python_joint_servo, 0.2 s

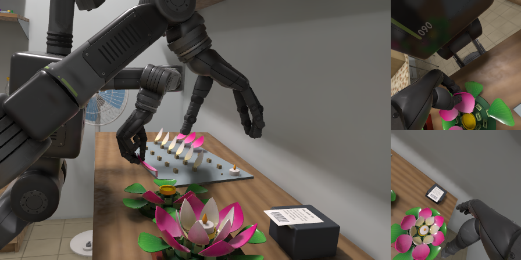R joints 130 99 -83 117 -88 94 -162, 329 -463 302, 0 0 -100, 100 0 0, 96, tips 15 -12 123, 21 106 124, 4 106 125, -13 107 122, -28 104 102. L joints 98 0 -86 111 110 -83 -65, 233 -82 136, 31 0 -95, 95 8 31, 0, tips 15 -39 124, 24 -52 126, 7 -52 125, -10 -42 56, -22 -42 51. Torso joints 245. Base. Camera 129 -1041 425, 26 94 -21, 97 -25 6
right.servo_j([2.272, 1.735, -1.455, 2.050, -1.528, 1.649, -2.826])
right.gripper.move(0.096)
right.move_thumb(0.015, -0.012, 0.123)
right.move_index(0.021, 0.106, 0.124)
right.move_middle(0.004, 0.106, 0.125)
right.move_ring(-0.013, 0.107, 0.122)
right.move_little(-0.028, 0.104, 0.102)
left.servo_j([1.703, 0.004, -1.502, 1.937, 1.928, -1.452, -1.141])
left.gripper.move(0.000)
left.move_thumb(0.015, -0.039, 0.124)
left.move_index(0.024, -0.052, 0.126)
left.move_middle(0.007, -0.052, 0.125)
left.move_ring(-0.010, -0.042, 0.056)
left.move_little(-0.022, -0.042, 0.051)
torso.move(0.245)
base.move(0.000, 0.000, 0.000)

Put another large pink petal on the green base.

right.servo_j([2.272, 1.732, -1.454, 2.052, -1.527, 1.651, -2.821])
left.servo_j([1.650, -0.093, -1.556, 1.901, 1.874, -1.447, -1.257])
left.move_thumb(0.017, -0.049, 0.121)
left.move_index(0.022, -0.047, 0.124)
left.move_middle(0.006, -0.048, 0.123)
left.move_ring(-0.011, -0.042, 0.056)
